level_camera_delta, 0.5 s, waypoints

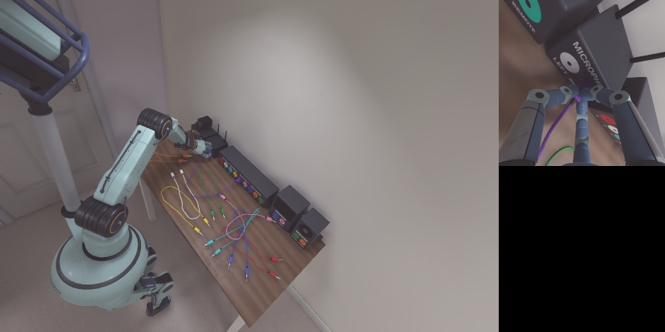R -72 1030 1058, 57 67 48, 81 -38 -44, 7, tips 0 -14 145, 5 3 141, -13 7 145. Base. Camera 1889, 13 72 68, 98 -18 0

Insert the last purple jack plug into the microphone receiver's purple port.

R492486494500500499510t500494501i505503502m495503501 B499500500
